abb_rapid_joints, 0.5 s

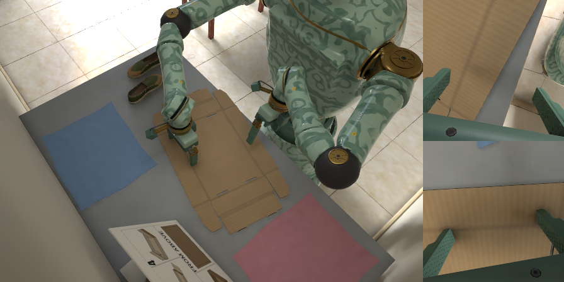R joints 94 13 -90 75 -131 103 -149, 570 -39 15, 0 1 -100, -1 -100 -1, 110. L joints 101 22 -104 142 99 -113 71, 344 78 44, 29 1 -96, -96 -3 -29, 110. Torso joints 210. Base. Camera 830 430 926, -33 -41 -85, -80 60 2
T_ROB_R: MoveAbsJ [93.8,12.9,-89.7,75.5,-131.3,102.7,-148.7], vmax, fine, tool0;
T_ROB_R: g_MoveTo 110.0;
T_ROB_L: MoveAbsJ [101.2,22.3,-103.9,142.5,99.4,-113.3,71.1], vmax, fine, tool0;
T_ROB_L: g_MoveTo 109.9;
Set_torso [209.9];
Set_base [0.0,0.0,0.0];

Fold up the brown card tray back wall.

T_ROB_R: MoveAbsJ [92.9,13.8,-89.5,78.0,-131.3,101.6,-148.2], vmax, fine, tool0;
T_ROB_L: MoveAbsJ [101.3,22.4,-103.9,142.4,99.4,-113.3,71.0], vmax, fine, tool0;
Set_base [0.2,0.0,0.0];
